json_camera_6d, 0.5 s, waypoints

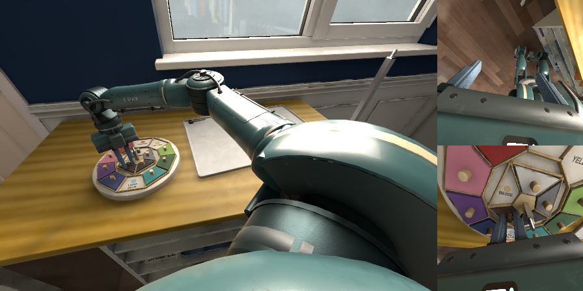R -298 57 552, 12 86 50, 79 -39 47, 14. L -386 132 -122, 0 77 64, 61 -51 60, 110. Base. Head -52 40. Camera 446, 0 -77 -64
{"right": {"position": [-0.298, 0.057, 0.552], "rotation": [-0.598, -0.339, 0.727, 0.792, -0.386, 0.472], "gripper": 0.014}, "left": {"position": [-0.386, 0.132, -0.122], "rotation": [-0.789, -0.396, 0.470, 0.614, -0.508, 0.604], "gripper": 0.110}, "base": [0.000, 0.000, 0.000], "head": [-0.909, 0.699]}

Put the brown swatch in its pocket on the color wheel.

{"right": {"position": [-0.298, 0.054, 0.550], "rotation": [-0.592, -0.340, 0.731, 0.796, -0.389, 0.463], "gripper": 0.025}, "left": {"position": [-0.386, 0.132, -0.122], "rotation": [-0.789, -0.395, 0.470, 0.614, -0.507, 0.604], "gripper": 0.110}, "base": [0.000, 0.000, 0.000], "head": [-0.908, 0.698]}
